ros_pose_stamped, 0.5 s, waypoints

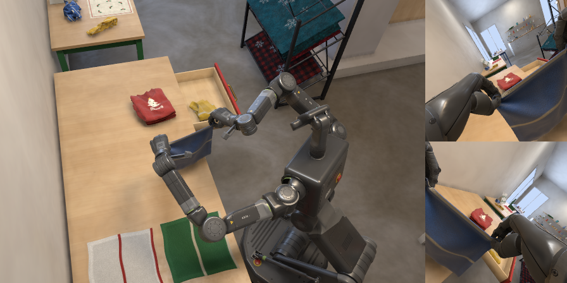R 520 102 1057, 40 -6 -92, 91 -14 40, 0, tips 16 44 122, 22 56 125, 4 53 124, -13 51 122, -27 53 110. L 613 324 1043, 28 -42 -87, -75 48 -47, 0, tips 15 -46 122, 20 -59 125, 4 -58 124, -12 -54 122, -28 -55 109. Base. Camera -104 1069 2383, 33 -52 -78, -80 -60 6
right_pose: {position: {x: 0.5202, y: 0.1021, z: 1.0567}, orientation: {x: 0.742, y: 0.638, z: 0.133, w: 0.156}}
right_gripper: {position: 0.0000}
right_thumb: {thumb_x: 0.0158, thumb_y: 0.0436, thumb_z: 0.1219}
right_index: {index_x: 0.0217, index_y: 0.0561, index_z: 0.1249}
right_middle: {middle_x: 0.0038, middle_y: 0.0533, middle_z: 0.1237}
right_ring: {ring_x: -0.0129, ring_y: 0.0508, ring_z: 0.1217}
right_little: {little_x: -0.0273, little_y: 0.0528, little_z: 0.1095}
left_pose: {position: {x: 0.6131, y: 0.3242, z: 1.0428}, orientation: {x: -0.442, y: 0.859, z: -0.257, w: 0.029}}
left_gripper: {position: 0.0000}
left_thumb: {thumb_x: 0.0155, thumb_y: -0.0463, thumb_z: 0.1215}
left_index: {index_x: 0.0203, index_y: -0.0588, index_z: 0.1254}
left_middle: {middle_x: 0.0044, middle_y: -0.0575, middle_z: 0.1242}
left_ring: {ring_x: -0.0123, ring_y: -0.0536, ring_z: 0.1217}
left_little: {little_x: -0.0280, little_y: -0.0552, little_z: 0.1094}
base: {forward: 0.0000, left: 0.0000, turn_left: 0.000}

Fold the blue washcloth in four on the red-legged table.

right_pose: {position: {x: 0.4570, y: 0.1285, z: 1.0576}, orientation: {x: 0.740, y: 0.636, z: 0.142, w: 0.165}}
right_thumb: {thumb_x: 0.0168, thumb_y: 0.0569, thumb_z: 0.1161}
right_index: {index_x: 0.0201, index_y: 0.0470, index_z: 0.1217}
right_middle: {middle_x: 0.0041, middle_y: 0.0511, middle_z: 0.1224}
right_ring: {ring_x: -0.0130, ring_y: 0.0522, ring_z: 0.1217}
right_little: {little_x: -0.0274, little_y: 0.0532, little_z: 0.1095}
left_pose: {position: {x: 0.5500, y: 0.3512, z: 1.0431}, orientation: {x: -0.441, y: 0.862, z: -0.251, w: 0.020}}
left_thumb: {thumb_x: 0.0173, thumb_y: -0.0591, thumb_z: 0.1156}
left_index: {index_x: 0.0198, index_y: -0.0463, index_z: 0.1207}
left_middle: {middle_x: 0.0040, middle_y: -0.0556, middle_z: 0.1234}
left_ring: {ring_x: -0.0124, ring_y: -0.0536, ring_z: 0.1217}
left_little: {little_x: -0.0279, little_y: -0.0562, little_z: 0.1095}
base: {forward: 0.0000, left: 0.0001, turn_left: 0.000}
